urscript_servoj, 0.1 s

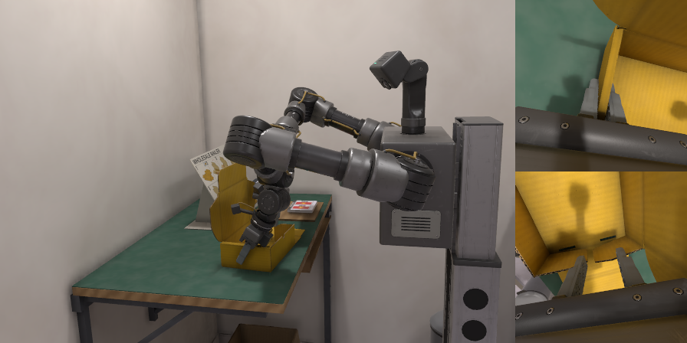R joints 116 12 -114 111 -66 9 102, 496 -96 76, 15 -2 -99, 99 -7 15, 44. L joints 110 16 -120 125 -65 -27 10, 517 134 32, 50 -4 -86, -9 -100 0, 10. Torso joints 656. Base. Camera 98 1395 553, 27 -94 -20, -96 -27 -4
servoj([2.0161, 0.2012, -1.9909, 1.9317, -1.1513, 0.1514, 1.7743]) # right
rq_move(153) # right
servoj([1.9169, 0.2851, -2.0929, 2.1746, -1.1308, -0.4700, 0.1758]) # left
rq_move(232) # left
set_torso([0.656])
set_base([0.000, 0.000, 0.0000])

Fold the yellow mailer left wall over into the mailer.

servoj([1.9902, 0.2008, -2.0041, 1.9069, -1.1389, 0.1565, 1.7472]) # right
rq_move(148) # right
servoj([1.8700, 0.2762, -2.1094, 2.1336, -1.1155, -0.4960, 0.1549]) # left
rq_move(236) # left
set_torso([0.654])
set_base([0.000, 0.000, -0.0001])
